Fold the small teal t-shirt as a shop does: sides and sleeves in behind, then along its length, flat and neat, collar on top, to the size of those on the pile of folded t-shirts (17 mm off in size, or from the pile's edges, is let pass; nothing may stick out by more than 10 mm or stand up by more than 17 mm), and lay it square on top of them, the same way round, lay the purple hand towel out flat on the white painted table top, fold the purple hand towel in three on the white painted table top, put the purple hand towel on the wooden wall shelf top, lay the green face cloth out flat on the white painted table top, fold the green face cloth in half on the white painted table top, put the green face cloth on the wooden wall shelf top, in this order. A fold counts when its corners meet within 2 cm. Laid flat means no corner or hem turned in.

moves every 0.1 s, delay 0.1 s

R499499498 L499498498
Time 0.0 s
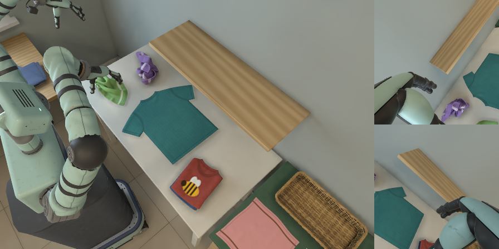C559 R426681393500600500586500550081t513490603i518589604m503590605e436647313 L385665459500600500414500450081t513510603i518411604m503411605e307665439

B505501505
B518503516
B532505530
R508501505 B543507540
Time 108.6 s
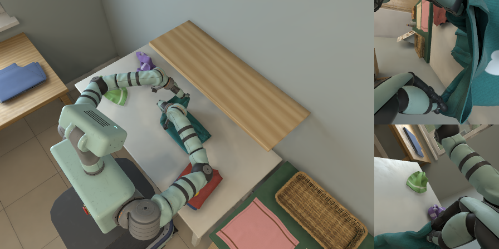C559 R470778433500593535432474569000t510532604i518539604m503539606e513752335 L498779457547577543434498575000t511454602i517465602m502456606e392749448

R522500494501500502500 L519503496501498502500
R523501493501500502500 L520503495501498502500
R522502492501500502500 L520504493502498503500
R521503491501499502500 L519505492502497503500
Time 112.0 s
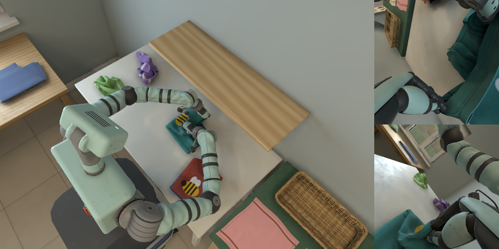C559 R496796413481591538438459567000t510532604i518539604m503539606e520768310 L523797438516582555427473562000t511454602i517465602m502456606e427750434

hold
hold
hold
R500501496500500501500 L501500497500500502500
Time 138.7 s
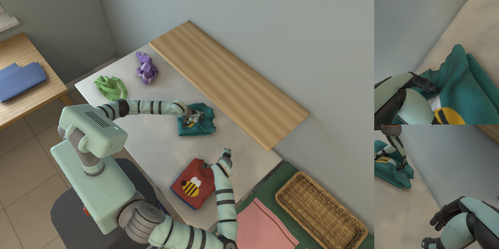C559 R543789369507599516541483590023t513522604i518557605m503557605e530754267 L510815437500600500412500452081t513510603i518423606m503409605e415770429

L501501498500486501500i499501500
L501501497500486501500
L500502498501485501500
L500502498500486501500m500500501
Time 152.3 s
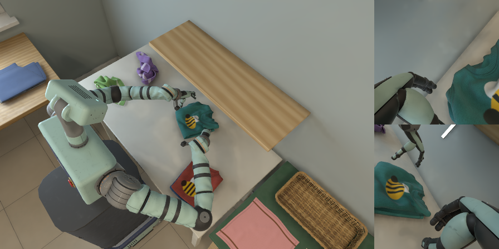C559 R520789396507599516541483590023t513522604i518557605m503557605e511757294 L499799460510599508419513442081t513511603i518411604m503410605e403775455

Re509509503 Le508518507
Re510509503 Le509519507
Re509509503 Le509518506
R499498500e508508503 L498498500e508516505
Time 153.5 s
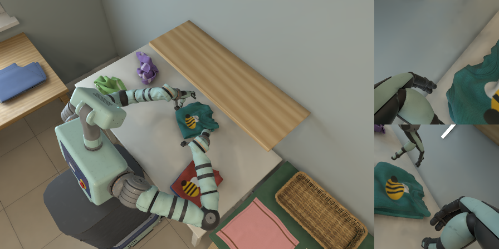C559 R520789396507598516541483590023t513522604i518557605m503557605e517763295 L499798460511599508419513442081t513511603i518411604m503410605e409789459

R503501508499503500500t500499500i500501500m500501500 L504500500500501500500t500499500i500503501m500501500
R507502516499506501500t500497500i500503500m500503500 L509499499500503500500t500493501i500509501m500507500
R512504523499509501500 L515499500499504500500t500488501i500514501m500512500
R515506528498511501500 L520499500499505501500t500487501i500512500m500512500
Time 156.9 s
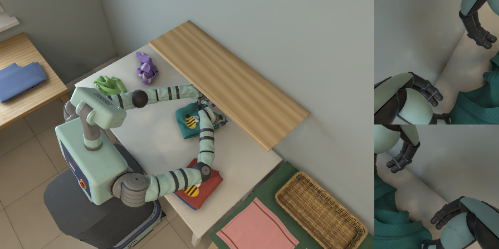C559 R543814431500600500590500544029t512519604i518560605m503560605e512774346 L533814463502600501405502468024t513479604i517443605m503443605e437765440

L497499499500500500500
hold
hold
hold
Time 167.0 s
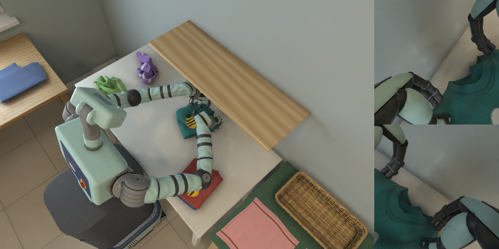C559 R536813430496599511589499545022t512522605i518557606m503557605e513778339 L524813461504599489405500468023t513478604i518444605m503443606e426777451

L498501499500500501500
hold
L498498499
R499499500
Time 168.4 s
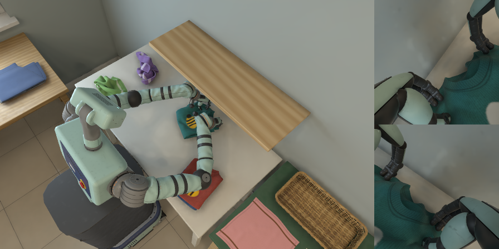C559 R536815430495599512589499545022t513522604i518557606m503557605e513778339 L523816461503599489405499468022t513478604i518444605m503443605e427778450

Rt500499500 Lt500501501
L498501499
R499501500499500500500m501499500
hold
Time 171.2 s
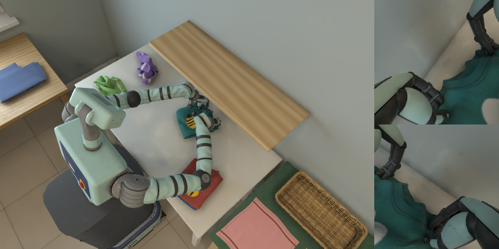C559 R535815429494599511589500545006t513528605i518546606m503547606e513779339 L522816460503599489405499468009t513472605i518450606m504452605e425779451

Rt500506500m501493499 Lt500495500i500508499m500505500
Rt500501500i500494498m501492499 Lt500494500i500508499m500505500
R499503500t501511497i499493498m501493497 Lt500499500i500507499m500506500
Rt502526489i498485493m501489494 Lt500499499i499508498m500506500
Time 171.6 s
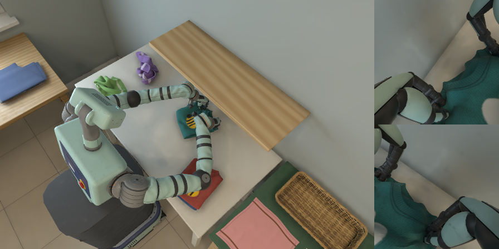C559 R535815429495599511589500545001t513528606i518539605m503543607e513779339 L522816460503599489405499468003t513471606i519455606m504457606e426779451

R499503500t504538480i496478487m501485491 L499502500t500494499i499504499m500502499
R499502500t505539477i496476485m501484490 Lt502479493i498512495m500505496
Rt505538478 Lt504467485i497520490m501508494
Lt506460477i497526485m501512492
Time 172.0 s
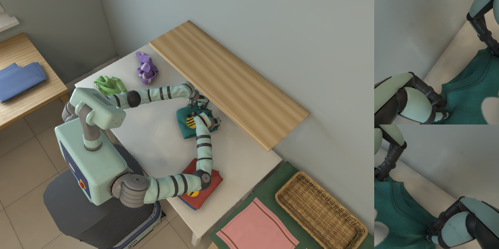C559 R535815429495599511589500545000t511534604i518536603m503542606e513779339 L522816460503599489405499468000t513470605i518457606m504458605e426779451

hold
hold
hold
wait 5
R499499499500500499500 L498499500500500499500
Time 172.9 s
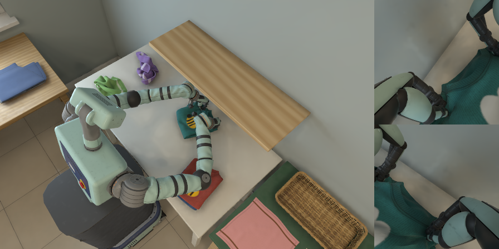C559 R535815429495599511589500545000t511534604i518536603m503542606e513779339 L522816460503599489405499468000t513469605i518457606m504458605e425779451

R498496499 L497496500500500498500
R497492499501501498500 L496492499501500497500
R495488498502501496500 L495488499501501496500
R494486497502500496500i497483488m502484491 L494486498501501495500
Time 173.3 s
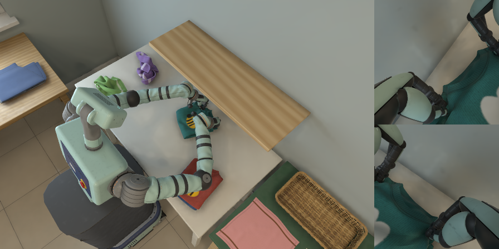C559 R534812429498599513590496544000t510536603i517533602m503543606e513778338 L521813460507599490405504469000t512466604i518458605m504459605e423781453

R493486497502500496500 L493485497501500494500
R493487497502500495500 L492487497502500495500
R493488498502500495500 L493488497502500496500
R494491498502500497500 L493491498501500497500
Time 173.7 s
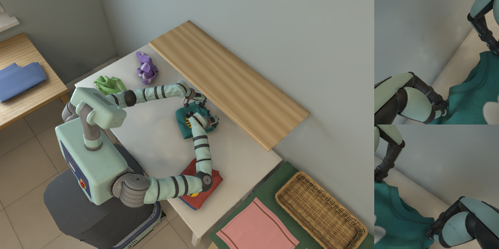C559 R532807428505599516589488544000t510536603i517533602m503543606e514778336 L519807459515599493406512469000t512466604i518458605m504459605e418784455

R496493498501500498500 L495493499500500497500
R497496498 L497496499
R498498499
hold
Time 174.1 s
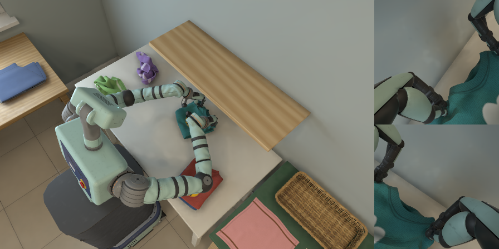C559 R531805428507598517589486544000t510536603i517533602m503543606e514778336 L518806459517598493406514469000t512466604i518458605m504459605e417785456

hold
hold
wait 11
R494496498501500499500 L494496498501500499500
R487494495501501498500 L489493496501501498500
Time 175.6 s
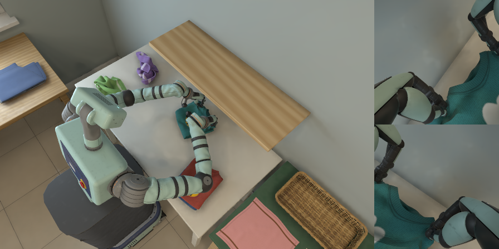C559 R530805428507598518589486544000t510536603i517533602m503543606e514778336 L517806459518598493406515469000t512466604i518459605m504459605e416785457

R481491493501501497500 L484490494501501497500
R476489492502501496500 L480489493501501496500t507465479
R474489492502501496500e498503501 L479488493501501496500
R474490492501502496500 L480488493501502496500
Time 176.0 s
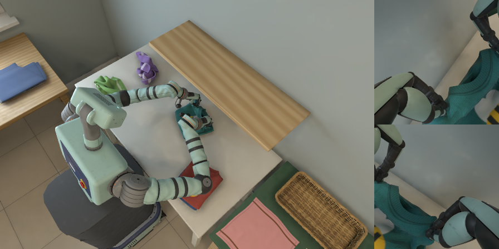C559 R521801424513597520588479542000t510536603i517533602m503543606e513780335 L510801456523597495407521471000t511465604i518460605m504458605e409789459

R479491493501502497500 L483491494
R485493495501501498500 L488493495500501498500
R492496497 L494495498
L497498499
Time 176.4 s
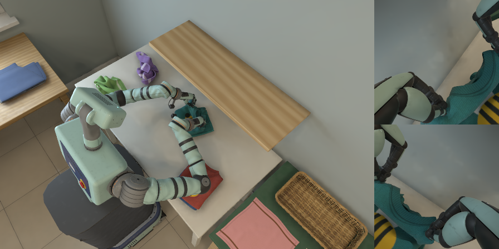C559 R514799422517596521588476540000t510536603i517533602m503543606e512782336 L505799455527596495407524473000t511465604i518460605m503458605e404791461

hold
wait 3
L500498499
hold
hold
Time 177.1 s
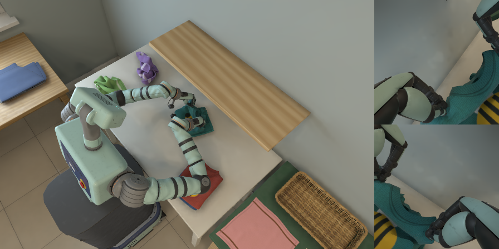C559 R514799422517596521588476540000t510536603i517533602m503543606e512782336 L505799454526596495407524473000t511465604i518460605m503458605e404791461

hold
R498495500500500499500e497501501 L499495499
R498488499e488506502 L499488499501500500500e500488499
R498480499e480505501 L498479499501500499500e498478496
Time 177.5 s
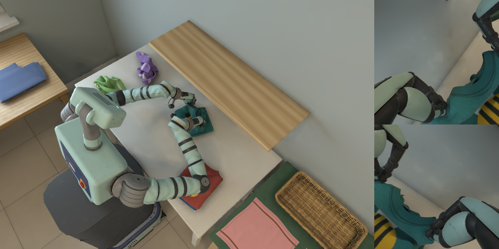C559 R514797422517596521588475540000t510536603i517533602m503543606e510783336 L505797454526596495407524473000t511465604i518460605m503458605e404789461

R498474499e475500502 L498473499e498472494
R498470499501500499500e473498504 L498470499e499469494
R498474499e475496504 L499474499e499471494
R499480499e479491502 L500479500e499474493
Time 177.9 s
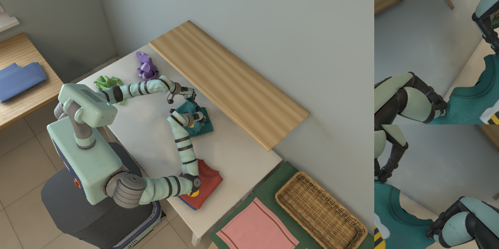C559 R514785422517596522588475540000t510537603i517533602m503543606e499783338 L505784454527596496407525473000t511465604i518460605m503458605e403776459

R500481500e480489502 L500481500e498475493
R500481500e479489503 L499481499e498475493
R499480499500500500500e476490505 L499480499e499475493
R499482499e473492506 L499482500e499476492
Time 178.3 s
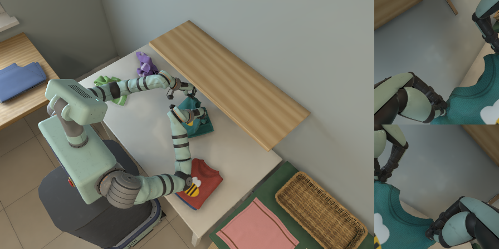C559 R514776422517596522588475540000t510537603i517533602m503543606e489778339 L505776454527596496407525473000t511465604i518460605m503458605e402765456

R499487500e471493505 L499488500500500501500e499479491
R499495500499500500500e472500508 Le500488494
Ri497484489e483505507 L500499499
L500500500
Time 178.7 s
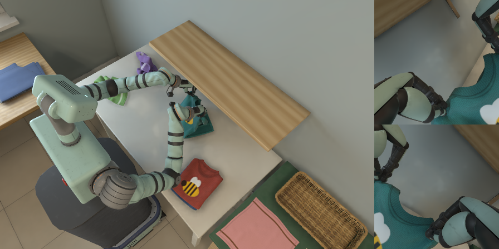C559 R514774422516596521588476541000t510537603i517533602m503543606e478778342 L505774454526596495407524473000t511465604i518460605m503458605e401760453

R500498500
hold
hold
hold
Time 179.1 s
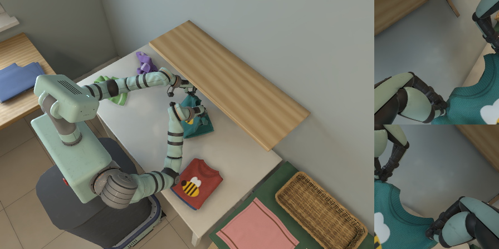C559 R514774422517596521588476540000t510537603i517533602m503543606e478779342 L505774455526596495407524473000t511465604i518460605m503458605e401760453

hold
hold
hold
hold
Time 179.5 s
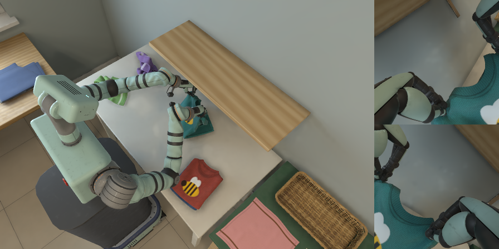C559 R514774422517596521588476540000t510537603i517533602m503543606e478778342 L505774455526596495407524473000t511465604i518460605m503458605e401760453

B494503500
B481509500
B468515500
B459520500
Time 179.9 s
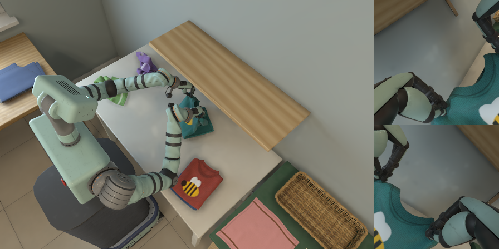C559 R508775420516597521588477540000t510537603i517533602m503543606e469779340 L498775453526597495407523473000t511465604i518460605m503458605e393760451

B455522500
B457521500
B466516500
B479510500
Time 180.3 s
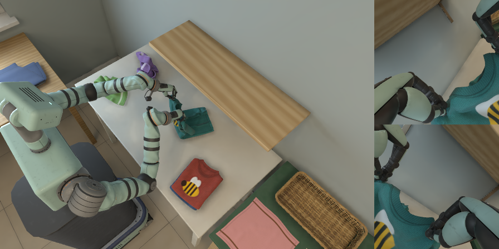C559 R485773415518596521588475540000t510537603i517533602m503543606e450778335 L476773447527596496407525473000t511465604i518460605m503458605e374760446

hold
hold
hold
hold
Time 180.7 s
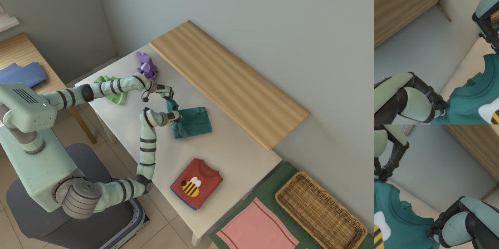C559 R486775415516597520588476540000t510537603i517533602m503543606e448778334 L477775447526597495407524473000t511465604i518460605m503458605e372760446

hold
hold
hold
hold
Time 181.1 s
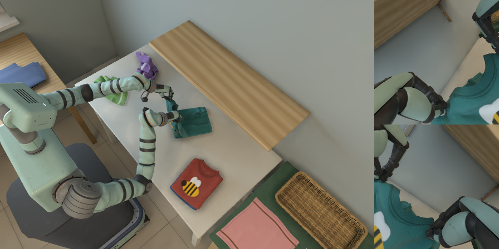C559 R484774414517596521588476540000t510537603i517533602m503543606e448778334 L475774447526596496407524473000t511465604i518460605m503458605e372760446

hold
R500498499
R498498499
R498498499
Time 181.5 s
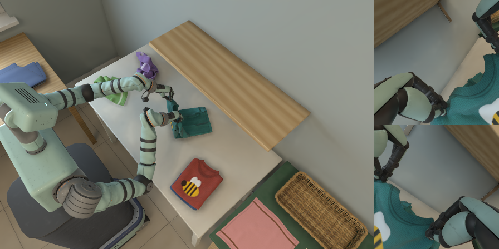C559 R485774415517596521588476540000t510537603i517533602m503543606e448778334 L476774447526596495407524473000t511465604i518460605m503458605e372760446

hold
hold
hold
hold
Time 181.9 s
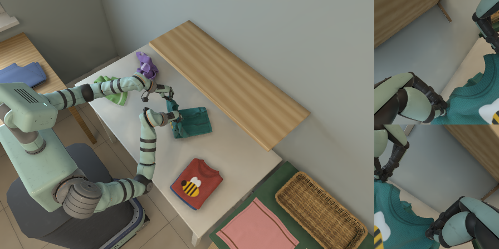C559 R485774415517596521588476540000t510537603i517533602m503543606e448778334 L476774447526596495407524473000t511465604i518460605m503458605e372760446

R494499497501500499500 L493499497500500499500
R487501494501500498500e501503492 L486501494501500498500
R481503492501500497500e503504487 L480504492501501497500
R477505490502499496500e502506484 L476506490501501496500
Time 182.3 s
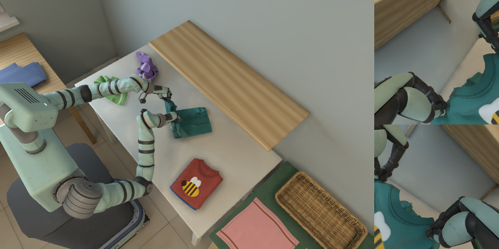C559 R480775413520596522587473540000t510537603i517533602m503543606e448780331 L471775445529596496407527474000t511465604i518460605m503457605e367764446

R475508489502499496500e497509484 L473508489501501495500
R474509489502499496500e492511485 L473509489501501496500
R474511489502499497500e490512486 L474511489501501496500
R476512489502500497500e490511486 L475512489501500496500
